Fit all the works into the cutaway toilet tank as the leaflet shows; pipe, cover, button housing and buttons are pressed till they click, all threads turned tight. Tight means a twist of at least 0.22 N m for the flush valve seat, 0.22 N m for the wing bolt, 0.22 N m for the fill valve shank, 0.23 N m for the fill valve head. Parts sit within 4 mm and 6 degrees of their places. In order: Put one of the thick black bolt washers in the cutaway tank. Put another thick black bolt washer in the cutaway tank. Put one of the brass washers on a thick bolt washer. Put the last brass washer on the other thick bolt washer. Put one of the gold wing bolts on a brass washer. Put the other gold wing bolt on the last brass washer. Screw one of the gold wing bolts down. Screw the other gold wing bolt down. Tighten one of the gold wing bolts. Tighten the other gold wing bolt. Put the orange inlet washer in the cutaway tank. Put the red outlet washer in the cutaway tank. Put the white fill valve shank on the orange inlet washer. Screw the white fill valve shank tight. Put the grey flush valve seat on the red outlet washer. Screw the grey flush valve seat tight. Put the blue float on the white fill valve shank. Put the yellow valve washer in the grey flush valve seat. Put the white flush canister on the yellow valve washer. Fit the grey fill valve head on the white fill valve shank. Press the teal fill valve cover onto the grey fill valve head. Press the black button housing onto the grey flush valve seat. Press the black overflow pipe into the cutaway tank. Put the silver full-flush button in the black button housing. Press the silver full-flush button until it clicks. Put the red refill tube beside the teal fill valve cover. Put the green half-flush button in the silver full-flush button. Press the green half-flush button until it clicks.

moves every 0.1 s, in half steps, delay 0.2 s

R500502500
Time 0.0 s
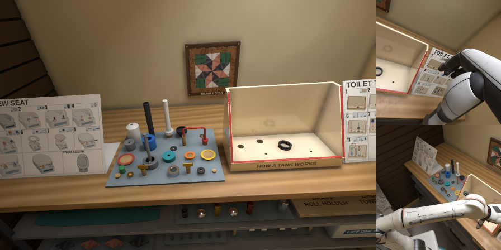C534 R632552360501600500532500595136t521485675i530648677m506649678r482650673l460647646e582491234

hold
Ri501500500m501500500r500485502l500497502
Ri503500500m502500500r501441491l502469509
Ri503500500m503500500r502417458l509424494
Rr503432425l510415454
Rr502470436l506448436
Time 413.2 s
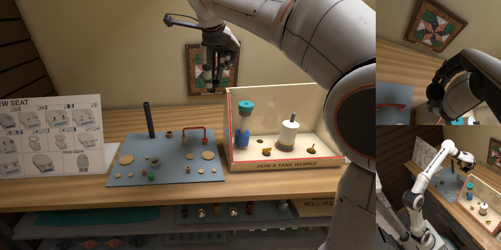C534 R522557411499600502538499593041t522535676i534598678m508598678r485561580l469560572e549523285

R602492470498506498500
R606512473
R604524475500504498500
R603534479500506498500t502543485
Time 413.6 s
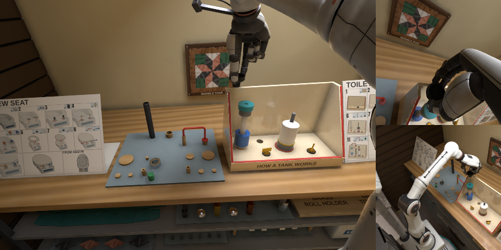C534 R543554404500600501541500591041t522535676i534598678m508598678r485561580l469560572e554522275

R601536480500506498500
R601540482500506498500
R599542482500506498500
R599546482
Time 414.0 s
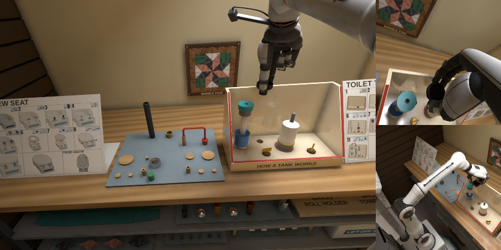C534 R565562400500600501544500590041t521535676i534598678m508599678r485561580l469560572e554522267

R593544482502504498500
R575542486
R551538490500504498500
R526524496
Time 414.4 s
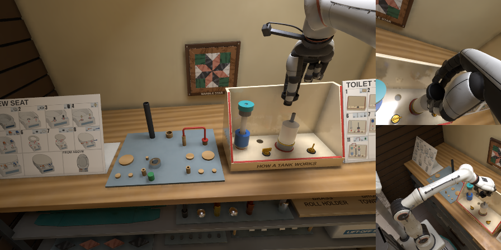C534 R584571396499600501546500589041t521535676i534598678m508599678r485561580l469560572e553523264

hold
hold
hold
hold
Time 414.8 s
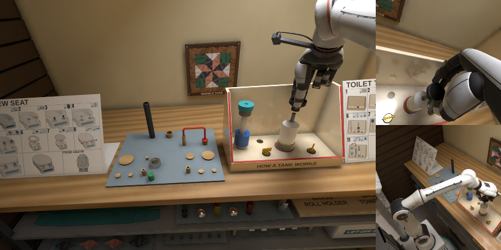C534 R587574396500600500547500588041t521535676i534598678m508599678r485561580l469560572e553523264

hold
R500506500500500498500
R500510500500500496500
R498512500498500496500
R498512500
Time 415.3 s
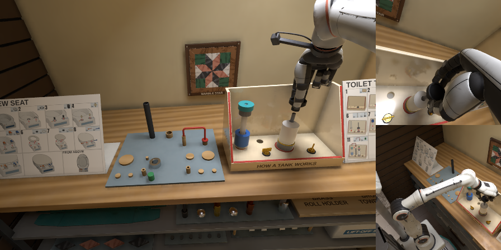C534 R588574396501600500547499588041t521535676i534598678m508599678r485561580l469560572e553523264

R500512500
R500510500
R500510500
R500510498
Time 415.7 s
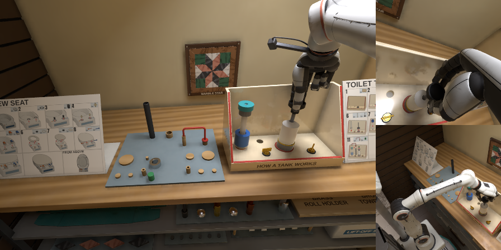C534 R587577396503600499547499588041t521535676i534598678m508599678r485561580l469560572e553523264

R500510498
R500510500
R500512500
R500512500
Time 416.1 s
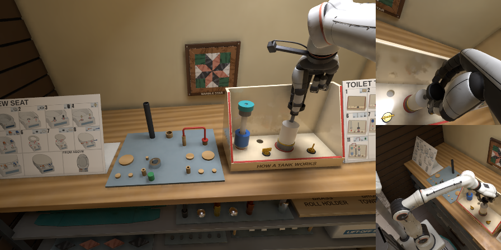C534 R587578396503600499547499588041t521535676i534598678m508599678r485561580l469560572e553523264

R500512498
R500512498
R502512500
R502512500
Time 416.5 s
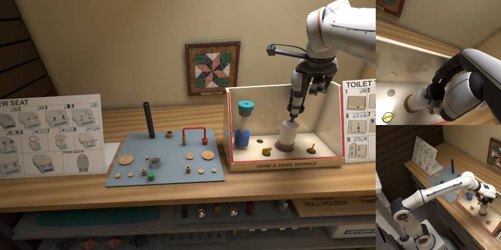C534 R587581396503600499547499588041t521535676i534598678m508599678r485561580l469560572e553523264

hold
R500506498
hold
hold
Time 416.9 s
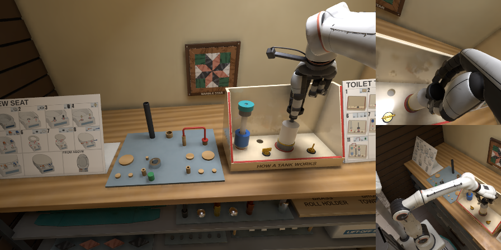C534 R587582396503600500547499588041t521535676i534598678m508599678r485561580l469560572e553523264

R500508500
R500514500
R500520498
R500524498
R500528498
R500530498
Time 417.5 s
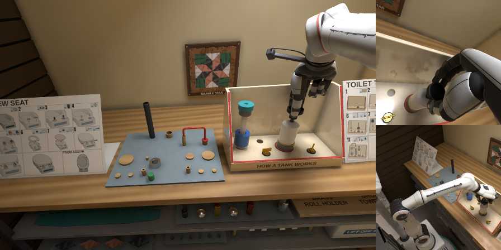C534 R587582396503600500547498588041t521535676i534598677m508598678r485561580l469560572e553523263

R500530498t505543485m500478492
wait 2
R500508500498500500500
R500512500
R500508498498500500500
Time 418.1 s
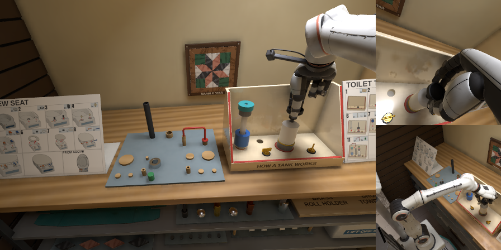C534 R587582396503600501547498588041t521535676i534598677m509598678r485561580l469560572e553523264

R500500498
hold
hold
hold
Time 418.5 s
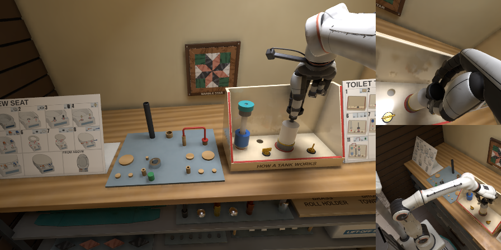C534 R587582396503600499547499588041t521535676i534598678m509599678r485561580l469560572e553523264

R500500498
R500498498
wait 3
R500500500t502523494i499489497m500488496
R500502500t500499500i500499500m500499500
Ri500501500m500501500
R500498498t500499500i500502500m500502500
R500482498t500499500i500502500m500502500
R496462500t501508499i499497500m500495499r500496514l501496512
R476452502t502525495i498488498m500487496r500497511l501496510
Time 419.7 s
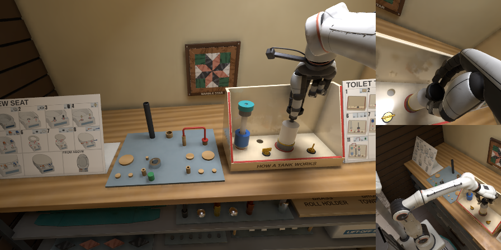C534 R587582396503600499547499588047t521533677i534601678m509601678r485561580l469560572e553523264

R450454504t503539488i498481495m499481493r500499504l501499504
R424460506500496502500t504538486i498480495m499481493r500501496l501501496
R426470506500494502500t498482505i501506502m500506503r500500503l500500503
R458488503i502511504m501512506r500498505l500499506
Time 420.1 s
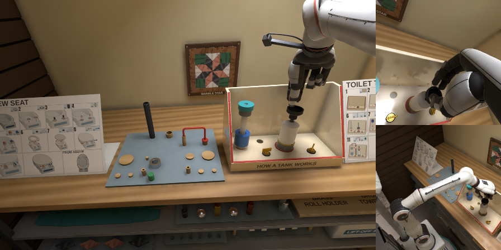C534 R580571397503600500547499588000t524564669i532585674m508585673r486558588l469556580e554523264

R490500501498498502500
Rr500500502
Rl501500500
R500502500500500500500
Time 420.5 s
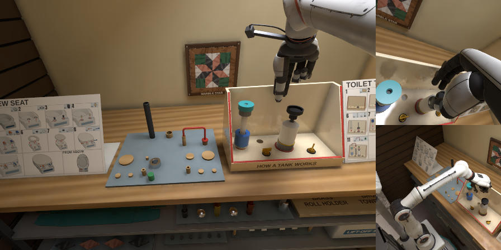C534 R572568397502600499545499589032t521540676i534594678m509594678r486556593l469556585e554523264

R482494501
R458484505
R431476510
R411472513
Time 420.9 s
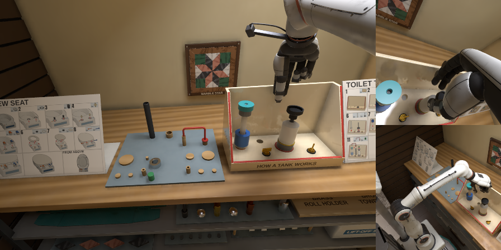C534 R569567398502600500545499590034t521538676i534594678m509594678r486557593l470556585e554522265

R401474516500496502500
R399478516500488506500
R397486519501484508500
R395492521501480510500
